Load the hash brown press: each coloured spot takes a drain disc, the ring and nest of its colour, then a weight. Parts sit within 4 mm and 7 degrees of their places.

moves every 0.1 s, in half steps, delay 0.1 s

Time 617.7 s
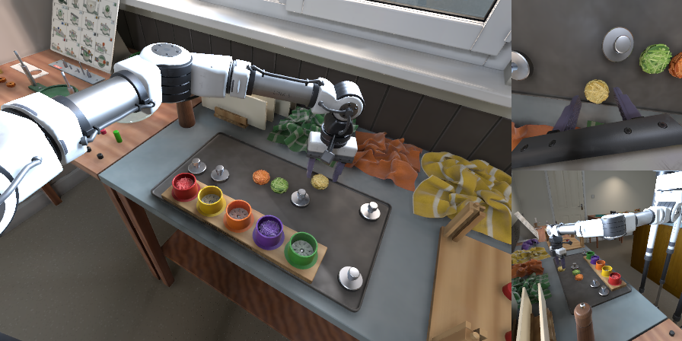C546 R544634375500600500401500515058e455563371

R500512500500500500496e504498499
Re502496500
R498502500500500500497
R500498500
R500502498500500500497
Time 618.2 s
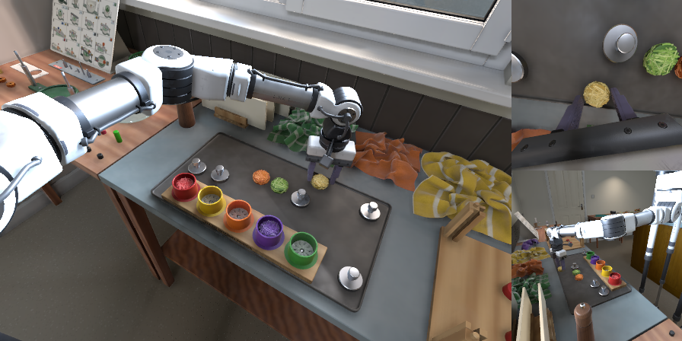C546 R544636375500600500401500515051e455562371

hold
R500500500500500500497
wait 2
R498486498500500500496
R491470498500500500509
R474458491
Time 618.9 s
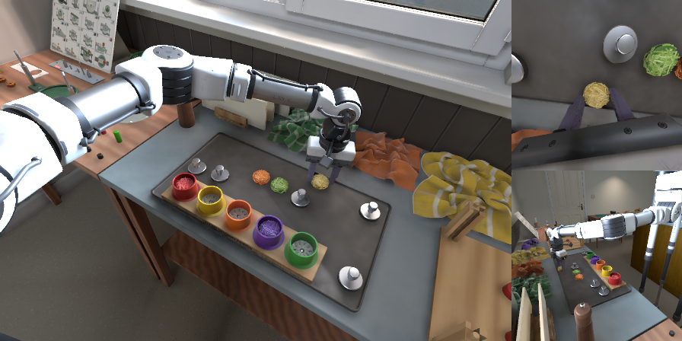C546 R544634375500600500401500516047e454561372

R452456485
R426456477e426470528
R409458470e412468529
R398466468
R396476467
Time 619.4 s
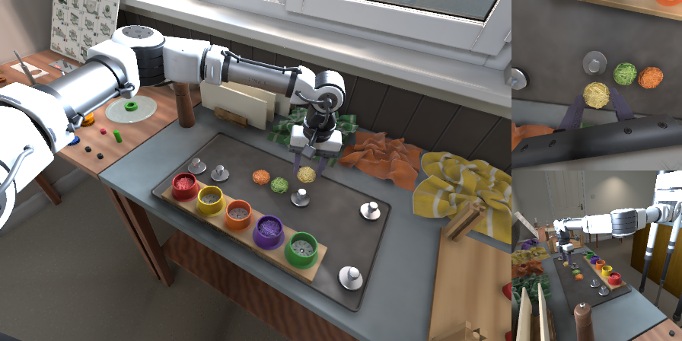C546 R527623370501600501401501516047e435554378

R394482467
R394486465e403480506
R394492465e405480502
R394496465e402484496
R396496467498500500500e403488492
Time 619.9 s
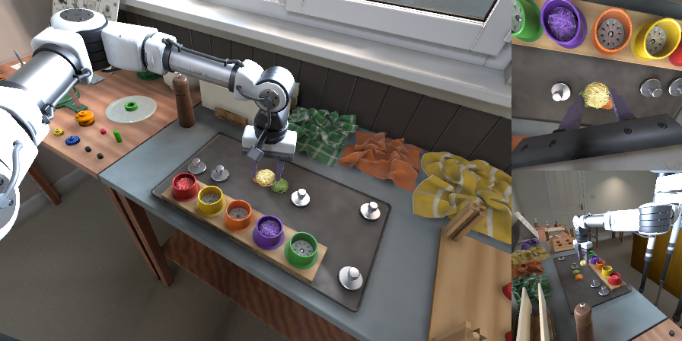C546 R500620361500600501401500516047e409550379

R396502467e404496486
R405500469e411492482
R415504471
R439502481
R463504487
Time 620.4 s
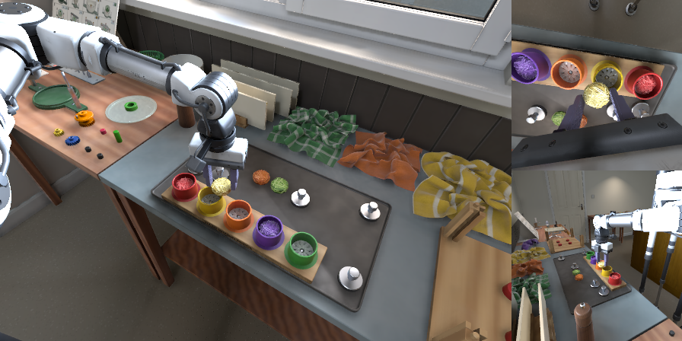C546 R475620353500600500401500516047e387549375

R485502495
R496500499
hold
hold
R500506500
R500514500
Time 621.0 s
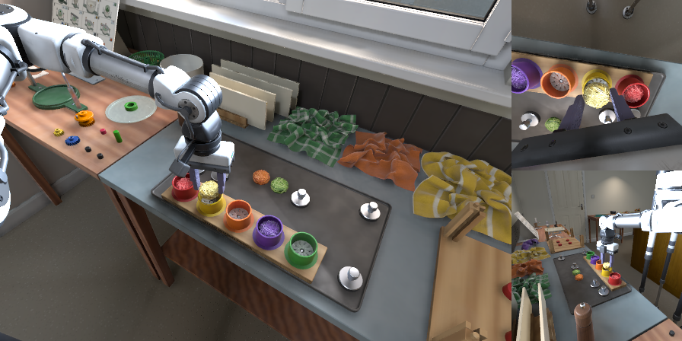C546 R472621352500600500401500516047e385549374

R500520500
R500522500
R500518500
R500512500500500500512
R500506500
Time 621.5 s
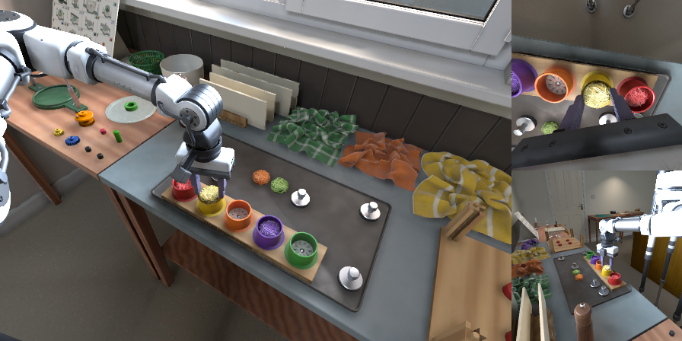C546 R472625352500600500401500516047e386552375

hold
hold
hold
hold
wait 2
R502494502500498500500
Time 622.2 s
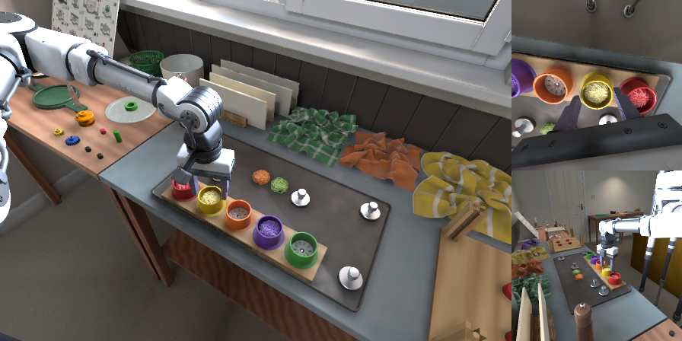C546 R472626352500600500401500516059e386552375

R507486505500496500500
R520486519500488500500
R537490532500480500500
R558498550500476500500
R572504560500474500500
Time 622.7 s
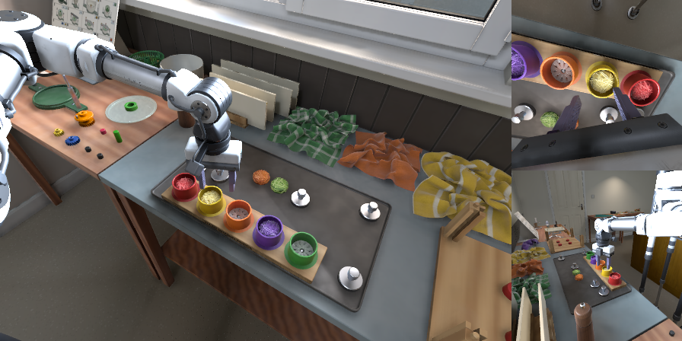C546 R478623357500600500400500505059e389552376

R580510566500474500500
R582512570502474500500e574512514
R577512565502474500500e571508511
R568512556502474500500e563506508
R549510542502478500500
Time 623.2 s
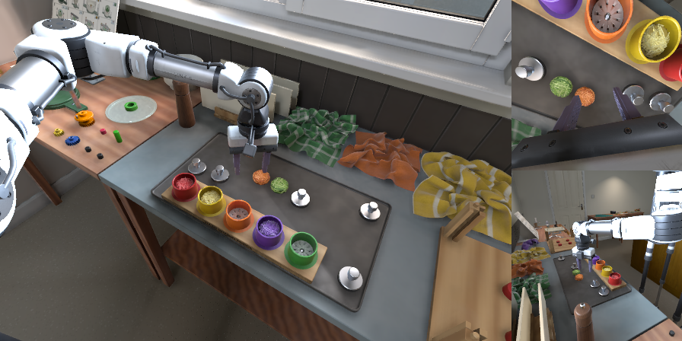C546 R499626375500600500402499480059e410556380

R530510527502484500500
R514506512
R505502503500498498500
hold
hold
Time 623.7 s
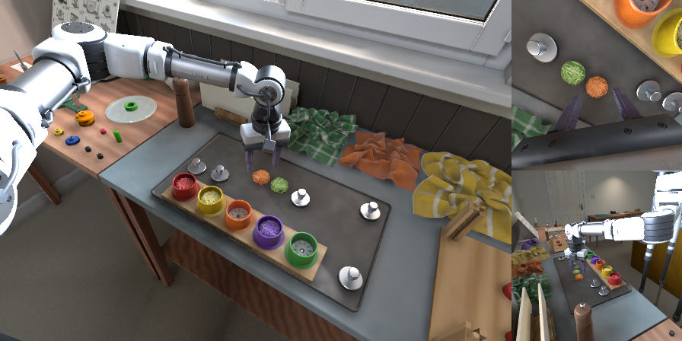C546 R503627378500600500404500472059e413557380

R500518500
R500536500500500500497
R500544500
R500538500
R500524500500500500497
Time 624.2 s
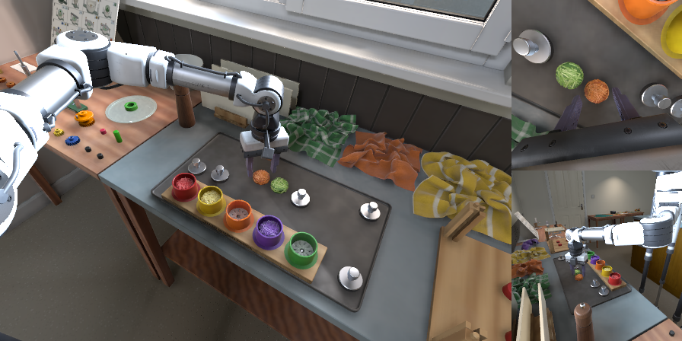C546 R503634379500600500404500472056e414560380

R500510500
R498502500500500500497
hold
R500500500500500500497
hold
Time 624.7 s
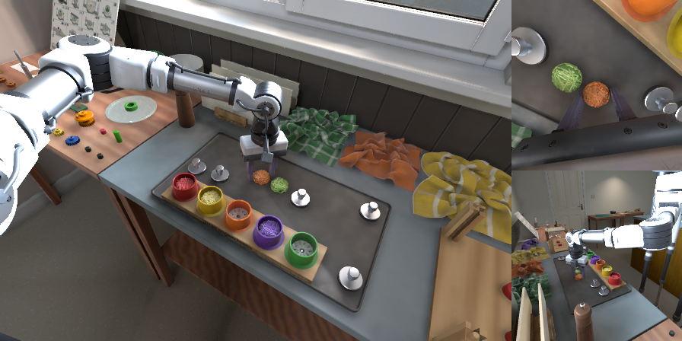C546 R503636379500600500404500472047e414562380

R500500500500500500497
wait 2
R499486496500500500496e498488500
R497472493500504500509e494478501
R492460477502510500500e492470501
R484456456500514500500
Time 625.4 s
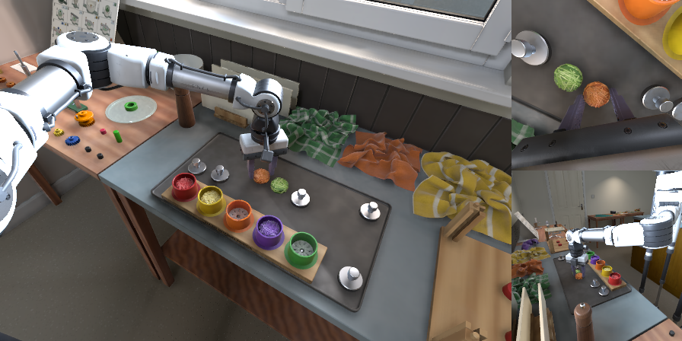C546 R503633377500600500403500474046e413559380

R475452432500518500500
R468452417498520500500
R464460407498522500500e482474499
R464468405498522500500
R467482411500522500500
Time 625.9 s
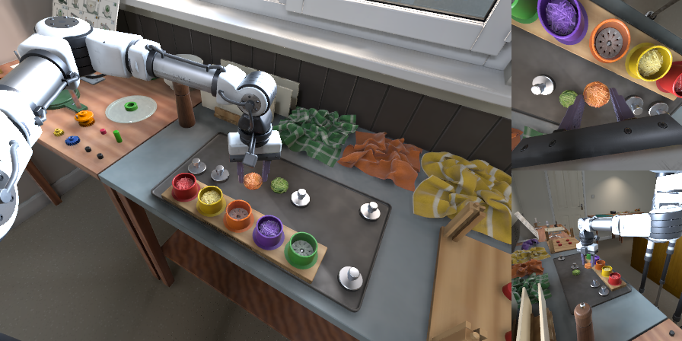C546 R495621358500600500400500492047e407552379

R471496420500520500500
R479500443498516502500
R487504464498512502500e504496501
R495504483498508500500
hold
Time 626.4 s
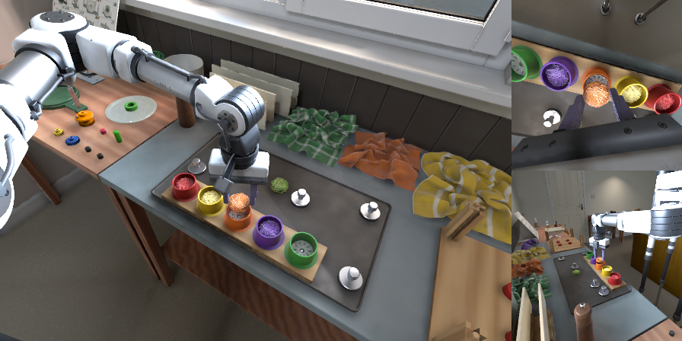C546 R490620343500600500400500505047e408552380

hold
hold
R500508502
R500516502
R500520502
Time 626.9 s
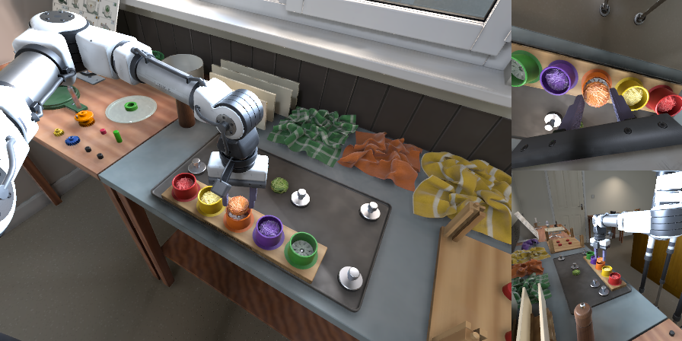C546 R490622342500600500400500507047e408552379

R500522500
R500520500
R500514500500500500512
hold
hold
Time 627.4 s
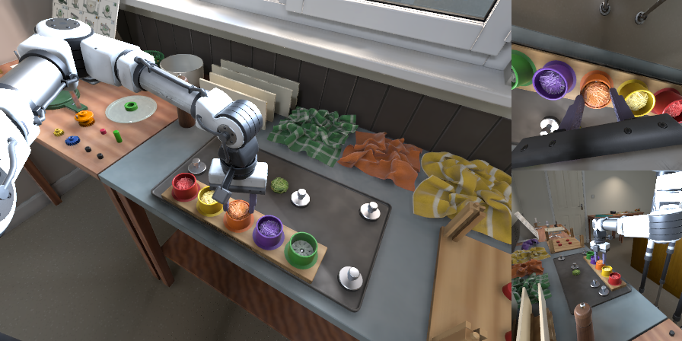C546 R490626342500600500400500507047e408555380

hold
hold
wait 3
R502492502
R505486507
R518484521
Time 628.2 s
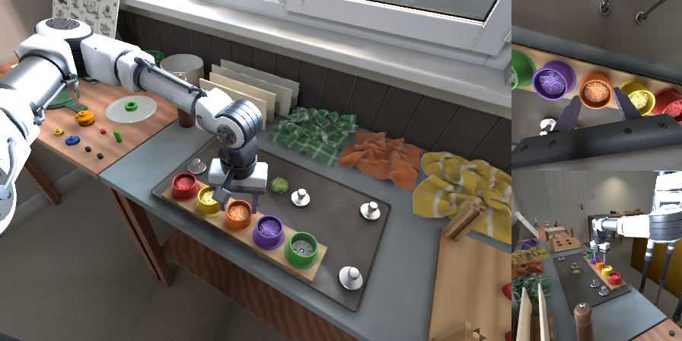C546 R490626342500600500400500507059e408555380

R531490535
R549498552e529496503
R561504566e540500505
R569508574502500500500e547504501
R569512574e549510501
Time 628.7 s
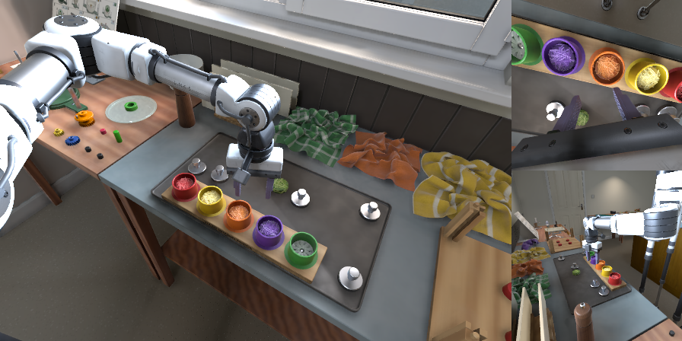C546 R501624355500600499400500507059e416555380

R564512571e549506501
R555514563
R539512545
R526510528
R512506512
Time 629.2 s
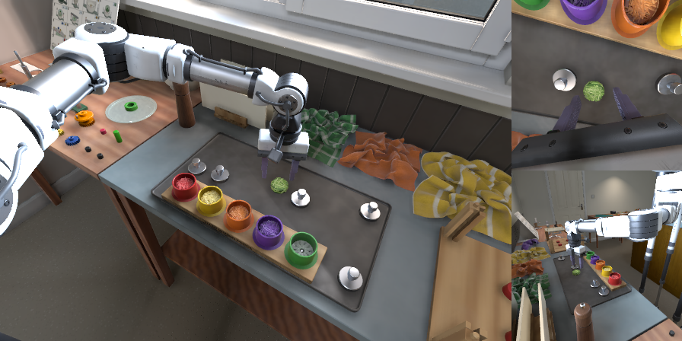C546 R514626369500600499400500507059e425557380

hold
hold
hold
R500518500
R500534500500500500497
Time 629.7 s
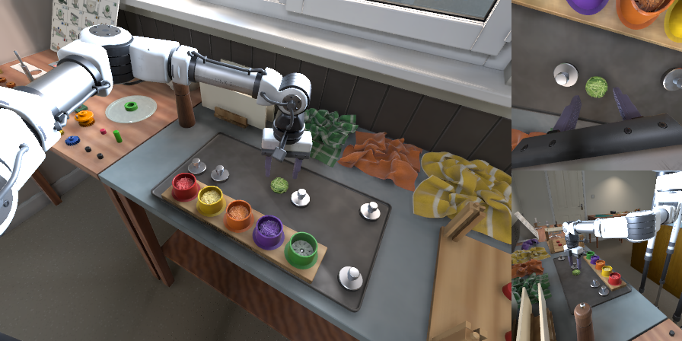C546 R516628371500600500400500507059e426558379

R500544500
R500538500e506512499
R500526500e506506499
R500510500
R500502500500500500497
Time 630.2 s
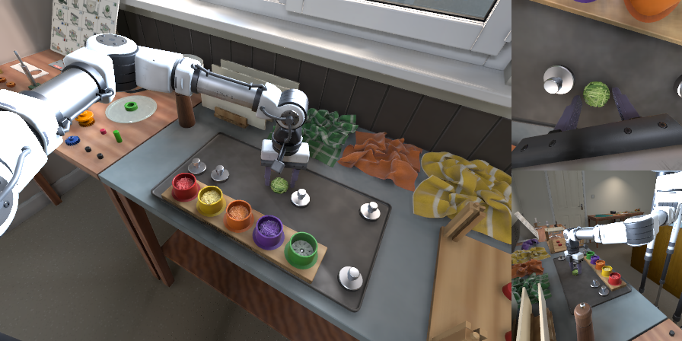C546 R516636371500600500400500507056e427561379

hold
R500500500500500500497
hold
R500500498500500500497
hold
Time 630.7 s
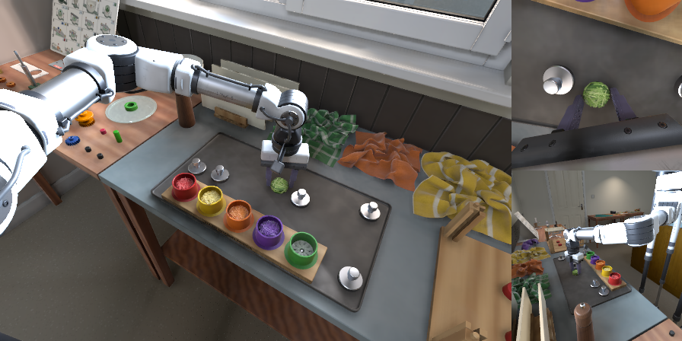C546 R516636371500600500400500507047e427562379

R500500500500500500497
hold
R500496500
R502480498
R502464491
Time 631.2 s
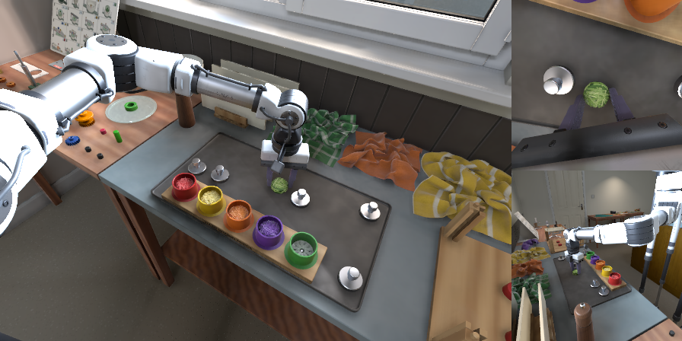C546 R516635371500600500400500507046e427561379

R503452475
R508450454
R513456428e524474497
R515464410e534478498
R517474399e543486492
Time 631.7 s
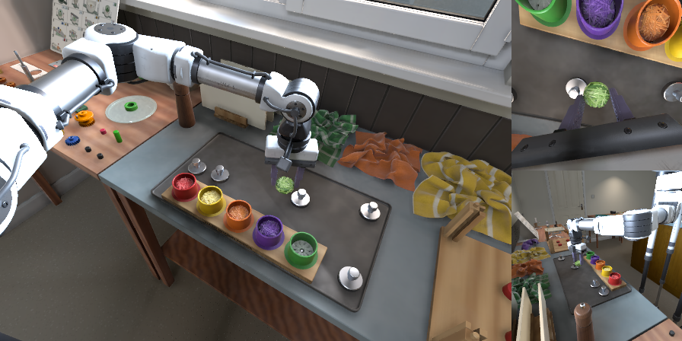C546 R518624359500600500400500507046e429556379

R519480397e547492491
R519488397e553494488
R517492397e556498485
R514498404e556502483
R515498416e554502482
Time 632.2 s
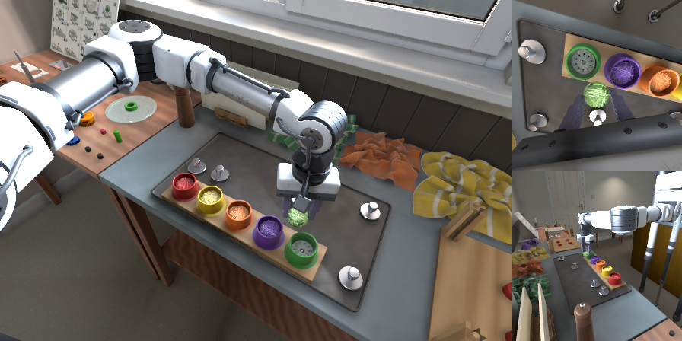C546 R523620332500600500400500507046e442554376

R511500441e541502488
R507500462e523502492
R503500483e509500496
hold
hold
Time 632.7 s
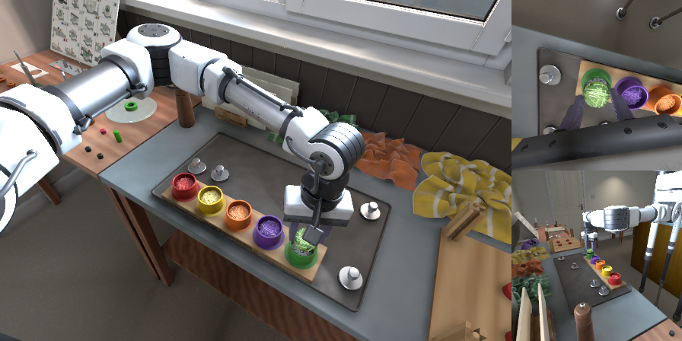C546 R525620321500600500400500507046e451554373

hold
R500506500
R500514500
R500522500
R500522502
R500518500
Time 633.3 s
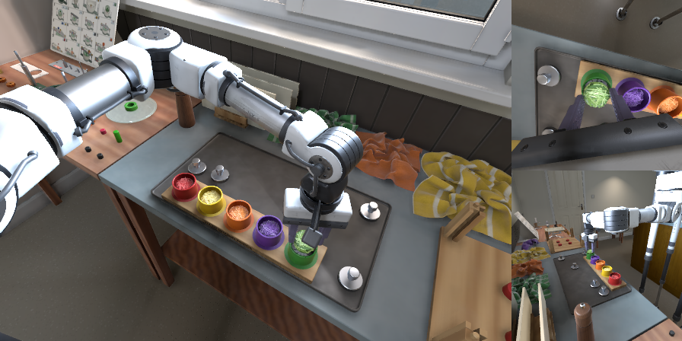C546 R525624321500600500400500507046e451556373

R500512500500500500513
hold
R500502500
hold
hold
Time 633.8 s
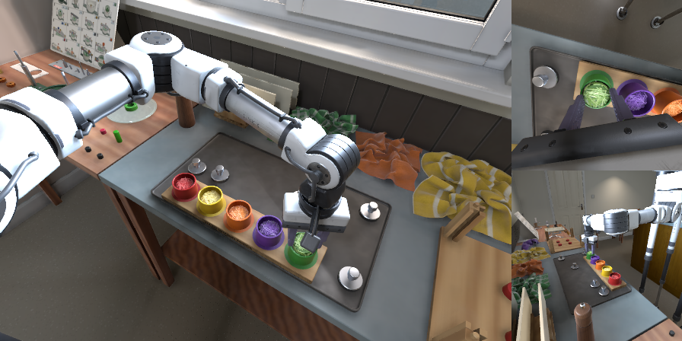C546 R525626321500600500400500507051e451557373

hold
hold
hold
R502492500
R507484497
R522484488
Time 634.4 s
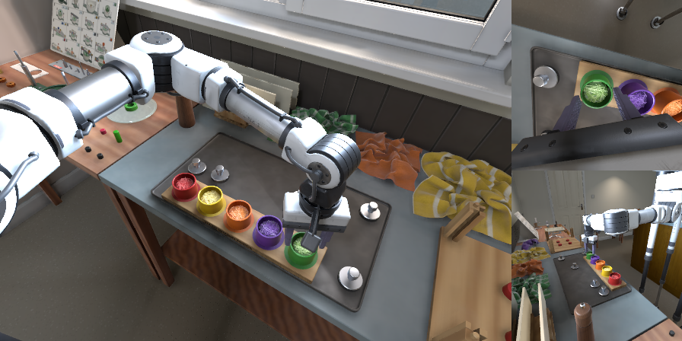C546 R525624321500600500400500507059e452557373

R541488478500500500474e543490482
R563496468e567494465
R578502459e577500457
R579510456
R572516462
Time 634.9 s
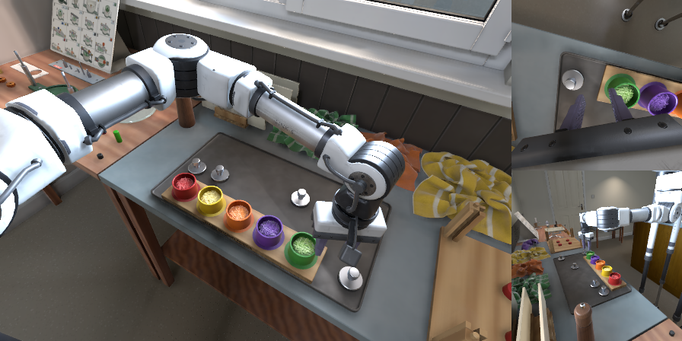C546 R541624312499600500400499507033e467556364

R554518473
R533520481
R515512493
hold
R500500500
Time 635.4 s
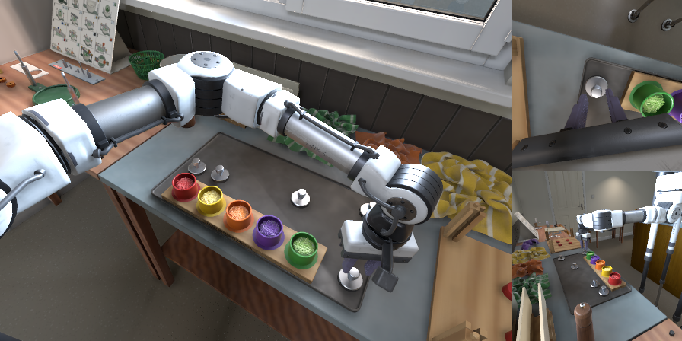C546 R549627308500600500400500507033e475559359

hold
hold
hold
R500512502
R500524502
R498530500
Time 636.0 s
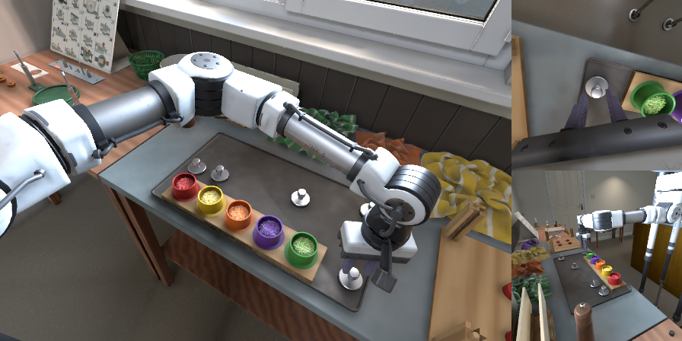C546 R549629308500600500400500507033e474560359

R500528500500500500484e502506498
R500518500
R500508500
hold
hold
